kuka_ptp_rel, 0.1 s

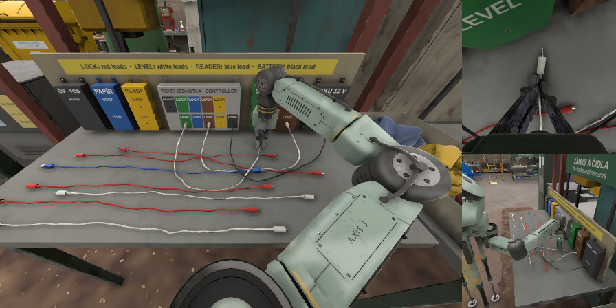R joints 63 105 -78 94 102 -98 55, 742 -124 21, 7 -3 -100, -35 -94 0, 3. Torso joints 522. Base. Head 0 42. Camera 240 0 408, 74 0 -67, 0 -100 0

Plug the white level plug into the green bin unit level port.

PTP_REL {A1 0.14, A2 -0.02, A3 0.14, A4 0.40, A5 0.04, A6 0.00, A7 -0.06}
GRIP(20.6)
